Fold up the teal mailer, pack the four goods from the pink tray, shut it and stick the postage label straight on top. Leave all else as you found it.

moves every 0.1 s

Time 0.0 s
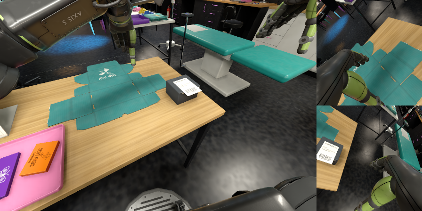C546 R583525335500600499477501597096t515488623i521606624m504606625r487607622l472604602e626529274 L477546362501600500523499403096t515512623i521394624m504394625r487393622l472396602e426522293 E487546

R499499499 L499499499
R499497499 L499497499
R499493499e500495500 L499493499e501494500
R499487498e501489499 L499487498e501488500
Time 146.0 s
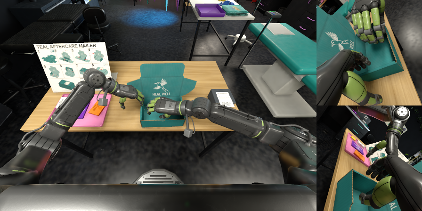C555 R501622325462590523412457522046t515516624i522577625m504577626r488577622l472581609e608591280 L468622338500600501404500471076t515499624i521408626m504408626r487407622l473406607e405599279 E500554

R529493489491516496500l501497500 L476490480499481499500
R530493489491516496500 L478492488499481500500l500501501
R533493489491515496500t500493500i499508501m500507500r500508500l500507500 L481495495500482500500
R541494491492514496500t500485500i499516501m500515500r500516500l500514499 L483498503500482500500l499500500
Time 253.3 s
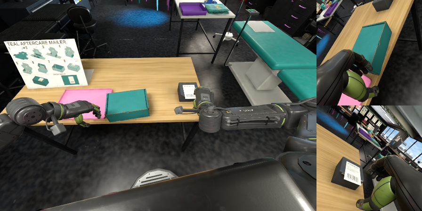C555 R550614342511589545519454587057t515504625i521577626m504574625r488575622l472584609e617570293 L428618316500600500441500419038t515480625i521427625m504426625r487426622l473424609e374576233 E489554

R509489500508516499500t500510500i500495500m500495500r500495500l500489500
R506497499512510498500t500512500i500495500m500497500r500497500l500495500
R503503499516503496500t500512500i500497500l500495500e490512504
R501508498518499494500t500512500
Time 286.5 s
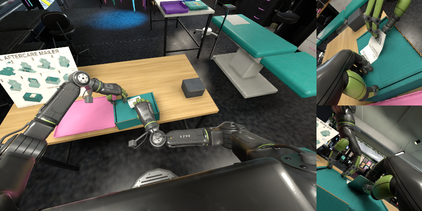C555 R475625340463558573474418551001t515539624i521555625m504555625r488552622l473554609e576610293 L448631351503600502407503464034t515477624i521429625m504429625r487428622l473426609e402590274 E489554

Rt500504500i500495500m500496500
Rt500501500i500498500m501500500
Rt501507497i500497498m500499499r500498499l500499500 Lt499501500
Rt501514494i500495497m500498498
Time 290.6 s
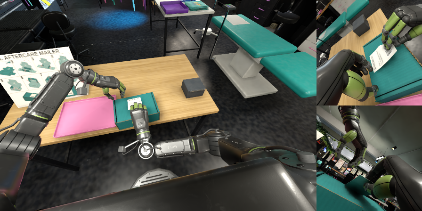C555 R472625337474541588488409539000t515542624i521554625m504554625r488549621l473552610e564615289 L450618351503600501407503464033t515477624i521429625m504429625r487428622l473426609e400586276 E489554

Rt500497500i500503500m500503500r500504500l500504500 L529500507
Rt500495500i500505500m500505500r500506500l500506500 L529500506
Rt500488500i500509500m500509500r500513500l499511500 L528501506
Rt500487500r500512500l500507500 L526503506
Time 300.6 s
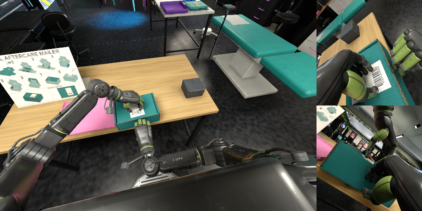C555 R477646319480571568480429568020t515529624i521564625m504564625r488565621l472567610e568619280 L471632339503600502407503464036t514480625i521429625m504429625r487428622l473426609e405596272 E489554

L505502481t504500501
L503502487t504499500
hold
hold
hold
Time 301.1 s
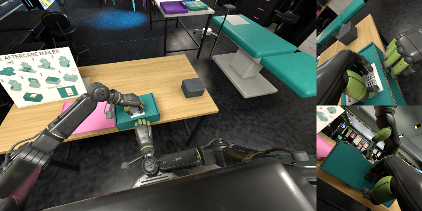C555 R478646319480571568480429568020t515529624i521564625m504564625r488565621l472567610e568619280 L473632335503600502407503464034t516478625i521429625m504429625r487428622l473426609e403597270 E489554

Rm500501500 L501491498t501499500
L500481497t501506500i500494500m500493500r500494500l500494500
L493475496500496500500t499518500i500482500m500481500r500482500l499482499
R500500501m500501500 L486476494500492500500t498520500i500481500m500480500r500481500l499481498
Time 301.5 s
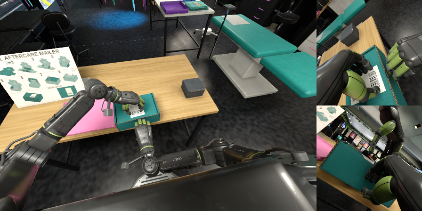C555 R478646319480571568480429568020t515529624i521564625m504564625r488565621l472567610e568619280 L471626334503600502408503462049t517485625i521421626m503421625r487420622l473418609e402595270 E489554

R499499504 L477480491499488500500i500487500l500488498
R498499508 L471484488499485500500
R498499510 L468486487499484500500r500498500
R499499510 L467486486499484501500
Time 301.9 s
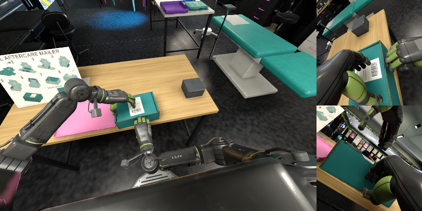C555 R477646323480571568480429568020t515529624i521564625m504564625r488565621l472567610e567619281 L460618329503600501417503444076t515499625i521408626m503408625r487408622l472406607e393592262 E489554

R499499510 L467487486499483501500
R499499509 L470487488499484501500
R499499506 L483492492499491501500
L495497497500497500500
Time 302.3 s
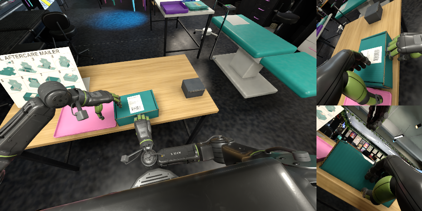C554 R476646326480571568480429568020t515529624i521564625m504564625r488565621l472567610e567618283 L448613325501600501431501428076t515499625i521408626m503408625r487407622l472406607e385588253 E489554

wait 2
Rm500502501
hold
R501499499
R502499498
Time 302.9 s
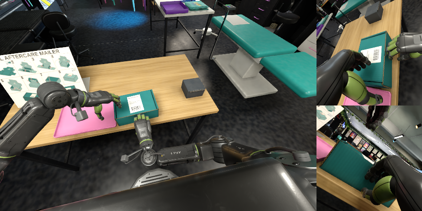C555 R476646326480571568480429568020t515529624i521564625m504565626r488565621l472567610e567618283 L448614325501600501431502428076t515499625i521408626m503408625r487407622l472406607e385588252 E489554

Rm500501500
Rm500499500
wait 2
R509492493 L487493494500493501500
R517484487t500493501i500507501m500507500r500507500l500506500e516497500 L473488489499486501500
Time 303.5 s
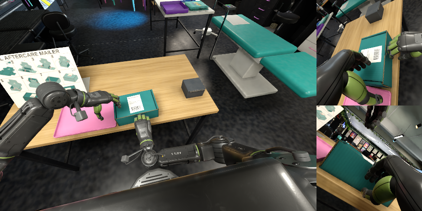C555 R478644325480571568480429568020t515529624i521564625m504564626r488565621l472567610e569618282 L445613324501600501434501425076t515499625i521408626m503408625r487407622l472406607e384587250 E489554

R523480487500499501500t500481501i500519501m500516500r500513501l499518500e523494502 L467486486499483501500
R527478492500498500500t500473500i500527500m500522500r500521501l500522499e529491504 L470487486499484500500
R533474500500496500500m500519500r500517501l501516498e538484507 L482491492500491500500
R537471506500494500500m500512499r500514499e545476510 L495496498500497501500
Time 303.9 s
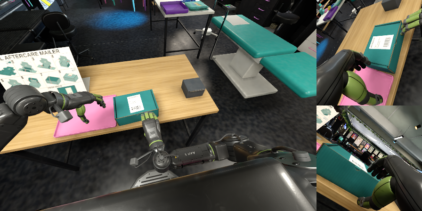C554 R489635322478571567477429567069t515505625i521590626m504587626r488586622l472590609e582614285 L433608319500600500451501413076t515499625i521408626m503408625r487407622l472406607e377580241 E489554

R539470510500494500500l500503499e548470509
R539471511500494500500t500499500e548465506
R539471509501493500500m500501500e549460503
R536472508501494501500l500501500e545459499
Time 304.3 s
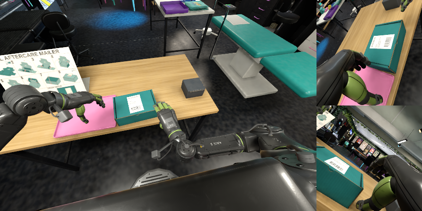C555 R505623326472571565471429565077t515501624i521592625m504592625r488593621l473592608e602599287 L433608319500600500451500413076t515499625i521408626m503408625r487407622l472406607e377580241 E489554

R522482504500496501500l500501500
R508493501l500501500
L500500499
hold
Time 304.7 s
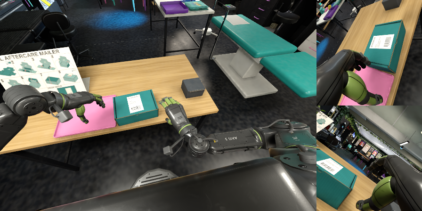C554 R510618328469571563469429564077t515501624i521592625m504592625r488593621l473593608e610591286 L433608319499600500451500413076t515499625i521408626m503408625r487407622l472406607e377580241 E489554

hold
hold
hold
hold
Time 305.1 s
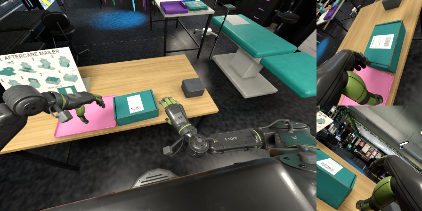C555 R510618327469571563469429564077t515501624i521592625m504592625r488593621l473593608e610592286 L433608319500600500451500413076t515499625i521408626m503408625r487407622l472406607e377580241 E489554

hold
hold
hold
hold
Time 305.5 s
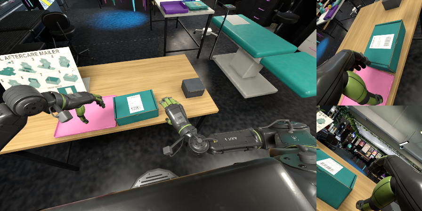C555 R510618327469571563469429564077t515501624i521592625m504592625r488593621l473593608e610592286 L433608319500600500451500413076t515499625i521408626m503408625r487407622l472406607e377580241 E489554

done
